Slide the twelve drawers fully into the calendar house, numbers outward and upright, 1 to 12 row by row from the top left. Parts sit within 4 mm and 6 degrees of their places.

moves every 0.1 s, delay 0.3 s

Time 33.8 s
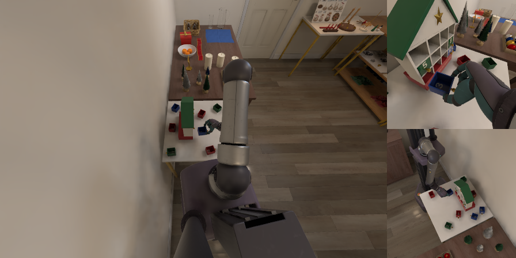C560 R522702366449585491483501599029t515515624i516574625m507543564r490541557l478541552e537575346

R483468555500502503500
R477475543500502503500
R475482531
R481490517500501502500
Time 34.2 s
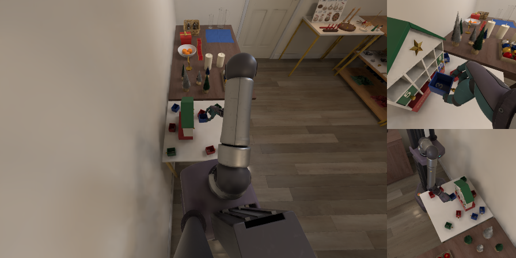C560 R522691386445583491485501599030t515515624i516574625m507545563r490542556l478542551e537568342

hold
hold
hold
hold
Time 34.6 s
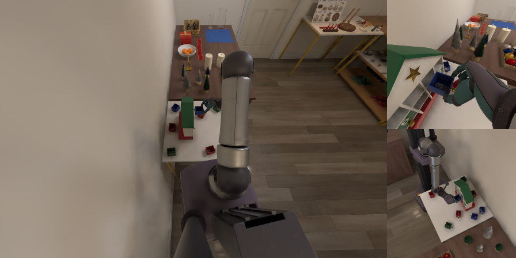C560 R515685396443582491486501599030t515515624i516574625m507545563r490543556l478542551e533566340

R497499499t503519497
R493499500499499500500
R491500501
R491501502
R490500500500502497500
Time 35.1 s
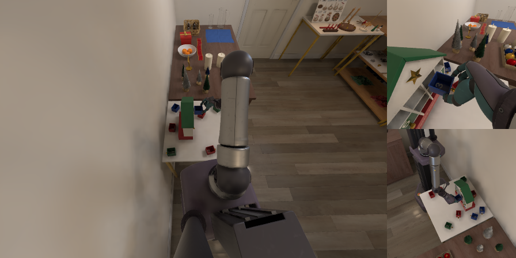C560 R514685396443582492486501599030t515515624i516574625m507545563r490543556l478542551e533565340

R487498497501505495500
R481494494502508492500e474485488
R476493492502510491500
R474494492501508492500
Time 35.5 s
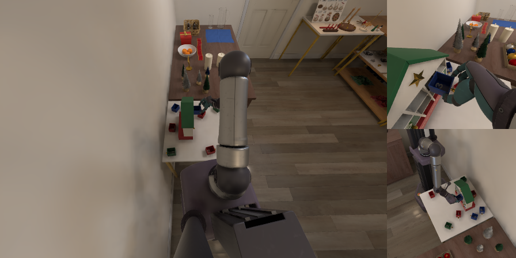C560 R512686397443582490486502599030t516515624i516574625m507545563r490543556l478542551e531566340

R476496494501506494500
R483498496
hold
hold
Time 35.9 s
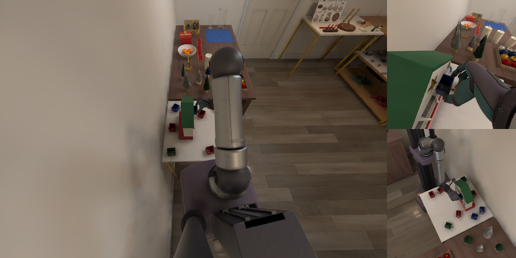C560 R505684395450587497495501600030t515515624i516574625m507545563r490543556l478542551e523560336

R500499499
hold
hold
Rt500510499i500491499
R501500499t499500500i500499500
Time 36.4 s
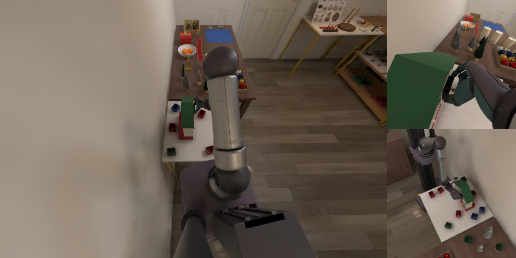C560 R501684395453588498498501600030t516515624i516574625m507545563r490543556l478542551e519559335

Rt500498500i500502500
R502500499500500501500t501496500i501504500
R509500498500501506500t500491500i500511500m500499503r500499502l500499501
R517501495500501511500t500492500i500510500m500499506r500497503l501497503
R521502487500501516500t499497500m500500506r500498506l501498505
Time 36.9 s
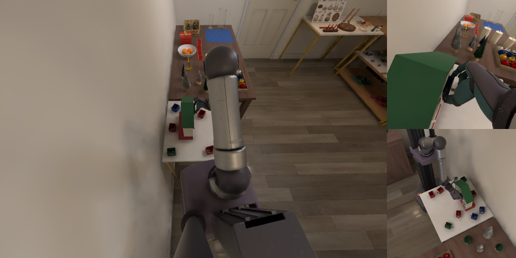C560 R501684395453588498498501600033t515513624i515576625m507545563r490543556l478542551e519559335

R518502479500501517500m500500506r500499504
R509501477500500513500m500500505r500500503l500500502
R500500480m500499504r500500502l500500503
R488499487r500500502
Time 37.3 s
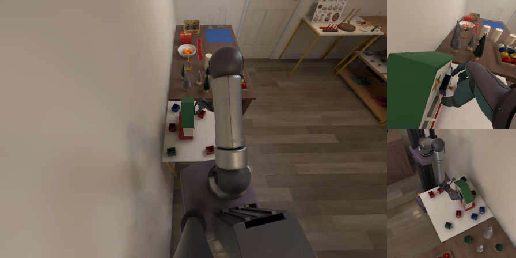C560 R504684394445583499498500600045t516505624i516586625m507544568r490540560l479539554e524561337

R479499494r500500502l500500503
R481499498r500500502
Rr500500502
R496499499
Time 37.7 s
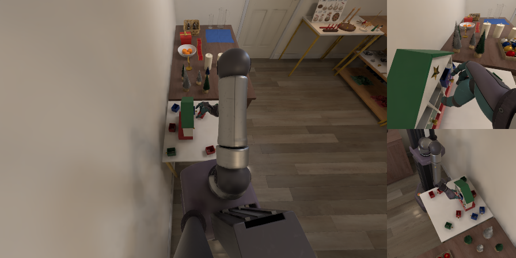C560 R505684387436577499499500600044t515506624i516587625m507543574r490540563l478539558e529563338

hold
hold
hold
R509502495500499499500i499500500
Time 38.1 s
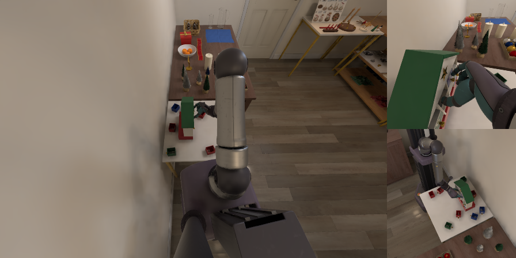C560 R500684387436577499498500600044t515506624i516587625m507543574r490540566l478539559e527562338

R518505489500498497500
R528511479501496495500
R533516469501495494500e508508506
R536522460501494493500
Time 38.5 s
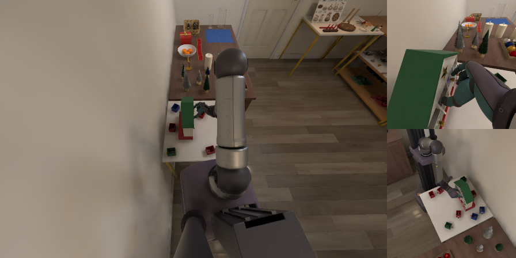C560 R501684386436577499498500600044t515506624i515587625m507543574r490540566l478539559e527562338

R535526454500493492500
R534528451500493492500
R533529449501493492500
R531529448501493493500
